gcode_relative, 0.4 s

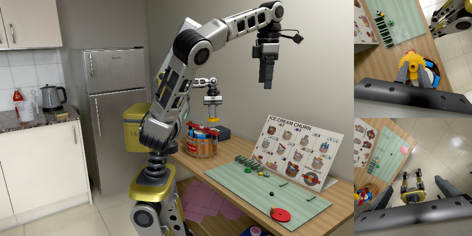R 392 -100 575, 0 0 -100, 0 -100 0, 110. L 207 510 264, 6 -37 -93, -99 -14 -1, 25. Base. Camera 256 -942 712, -18 94 -30, 98 18 -2

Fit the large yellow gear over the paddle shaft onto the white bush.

T2 G91 G1 X-61.4 Y38.3 Z-11.9 A0.0 B0.1 C-7.1 S0.0
